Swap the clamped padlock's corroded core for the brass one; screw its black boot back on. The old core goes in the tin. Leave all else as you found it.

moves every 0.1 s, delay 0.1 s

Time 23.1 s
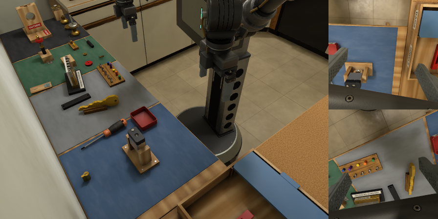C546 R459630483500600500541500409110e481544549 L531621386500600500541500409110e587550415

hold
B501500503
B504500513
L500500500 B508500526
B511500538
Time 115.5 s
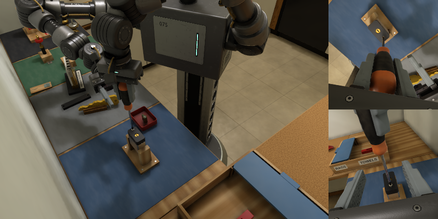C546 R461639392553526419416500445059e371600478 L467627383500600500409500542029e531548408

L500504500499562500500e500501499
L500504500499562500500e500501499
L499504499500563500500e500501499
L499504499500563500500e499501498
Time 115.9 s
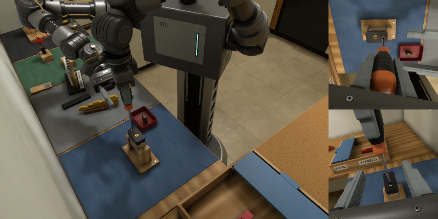C546 R461639392553526419416500445059e371600478 L466627383500600500474500597029e531548408

L499504500500563500500e500501498
L500504500500562500500e501501498
L500504500500563500500e501500499
L500504500500563500500e501500499
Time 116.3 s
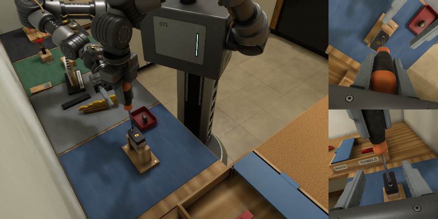C546 R461639392553526419416500445059e371600478 L466627383500600499559500581029e531548408

L500504500500563500500e500500500
L500504500500563499500e500498504
L500504500500559499500e499496507
L500504500500538500500e500497506
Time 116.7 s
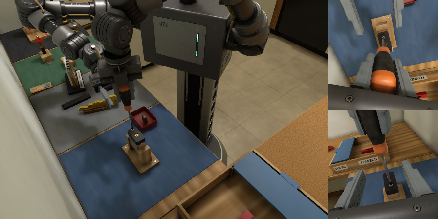C546 R461639392553526419416500445059e371600478 L466627384500600500600500505029e531547409

L500504500501516500500
hold
hold
hold
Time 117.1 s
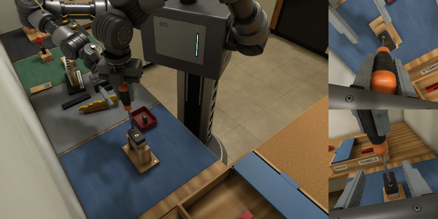C546 R461639392553526419416500445059e371600478 L466627384500600500598500482029e531546411

L500499500
L500494500500496500500
L500494500500476500500
L500497500500453500500
L500500500500441500500
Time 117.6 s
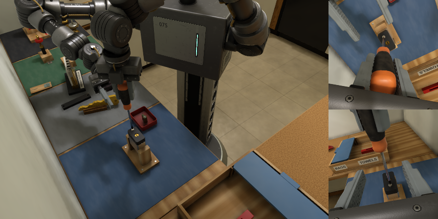C546 R460639392553526419416500445059e371600478 L466626383500600500600500495029e531546411

L500499499500439500500
L500500499500438500500
L500500499500439500500
L500500500500439500500
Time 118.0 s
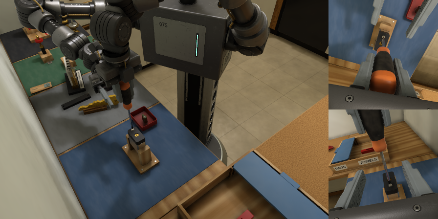C546 R460639392553526419416500445059e371600478 L466626383500600500568500573029e531549406

L500500500500439500500
L501500499500438500500
L501500499500438500500e500505493
L501500500500438500500e501501497
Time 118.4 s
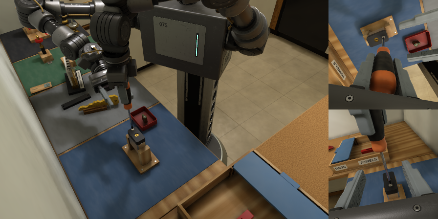C546 R460639392553526419416500445059e371600478 L466626383500600500487500599029e529553401

L501500501500438500500e501500499
L501500501500439500500e501501499
L501500500500438500500e501500500
L501500500500439500500e501499501
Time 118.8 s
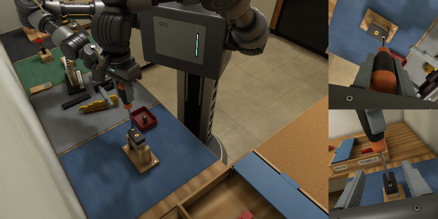C546 R461639392553526419416500445059e371600478 L467626383500600500415500552029e530554400

L501500500500438500500e501499500
L501500501500438500500e501499500
L501500501500438500500e501500500
L501500501500438500500e501500501
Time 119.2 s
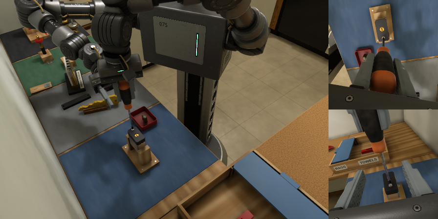C546 R460639392553526419416500445059e371600478 L467626383500600500406500467029e530554400

L500500501500438500500e501500500
L500500501500439500500e500500499
L500500501500443500500e500501498
L500503500500463500500
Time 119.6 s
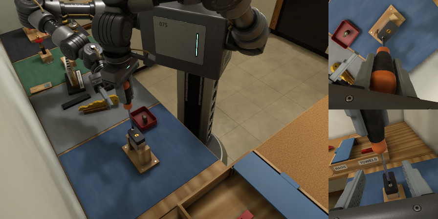C546 R460639392553526419416500445059e371600478 L467626383500600500456500410029e530554400

L500506500500488500500
L501506500500520500500
L501503499500544500500
L501503499500556499500
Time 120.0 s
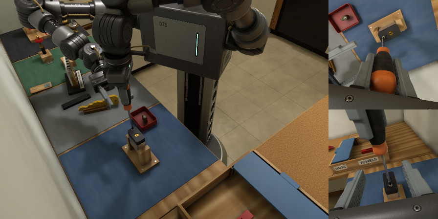C546 R460639392553526419416500445059e371600478 L467627384500600500487500401029e531554399

L500503499500559499500
L500503499499559499500
L500503499499560499500
L500503499499560499500e500492514
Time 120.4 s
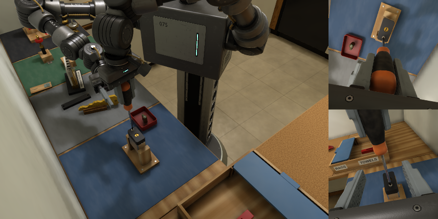C546 R461639392553526419416500445059e371600478 L467627383500600501420500441029e531551402

L500503499499560500500
L500503499499559500500
L499503499499559499500e498498506
L499503499499558499500e497501501
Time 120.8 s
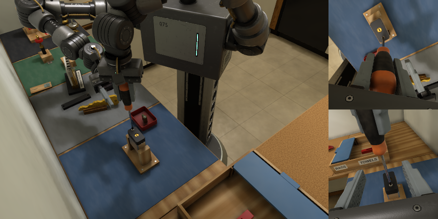C546 R461639392553526419416500445059e371600478 L467627383499600500402499521029e532548407

L499503499499559499500
L499503499500559500500e499500500
L500503500500559500500e500502498
L500503500500559500500e501502498
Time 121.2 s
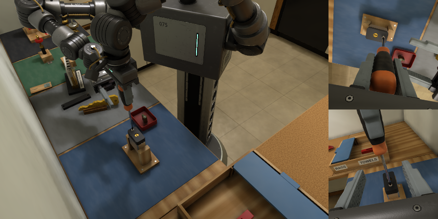C546 R460639392553526419416500445059e371600478 L466627383500600500440500580029e531547408

L500503500500559500500e501501498
L500503500500559500500e500500498
L500503500500559500500e500501498
L500503500500559500500
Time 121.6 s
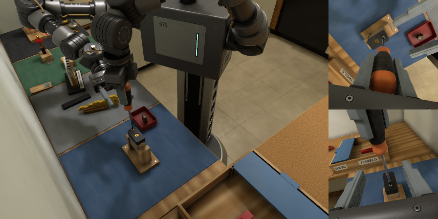C546 R461639392553526419416500445059e371600478 L466627383500600500529500596029e531548408

L500503500500559500500e500501499
L500503500500559500500e500502497
L500503500500560500500
L500503500501560500500
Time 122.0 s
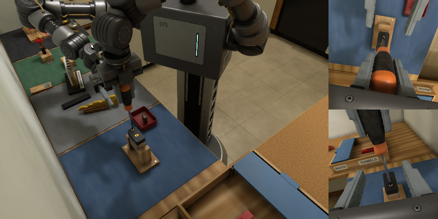C546 R461639392553526419416500445059e371600478 L466627384500600499585500553029e531548409

L501503501500556500500
L500503501500536500500
L500503500500515499500
hold
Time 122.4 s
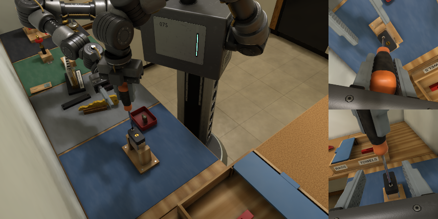C546 R461639392553526419416500445059e371600478 L467628384499600500597501477029e532545412

hold
hold
L501498500
L500494500500497500500
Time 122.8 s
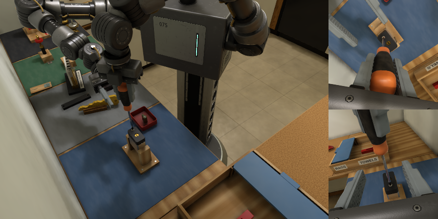C546 R460639392553526419416500445059e371600478 L466628384500600500596500472029e531545412

L500494500500476500500
L500497501500453500500
L500499500500441500500e499509484
L500500499500438500500
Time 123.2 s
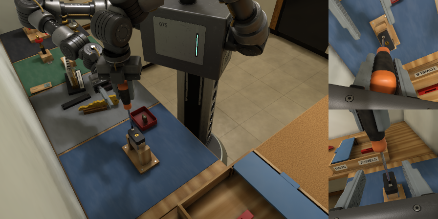C546 R460639392553526419416500445059e371600478 L466626384500600500600500504029e531546411

L500500498500438500500
L500501499500439500500
L500500500500439500500
L500500500500438500500
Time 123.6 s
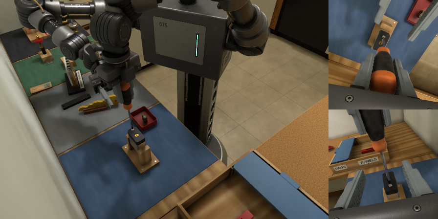C546 R460639392553526419416500445059e371600478 L466626383500600500560500580029e531550405

L500500499500438500500
L501500499500438500500e499505493
L501500500500439500500e501500498
L501500500500439500500e502499500
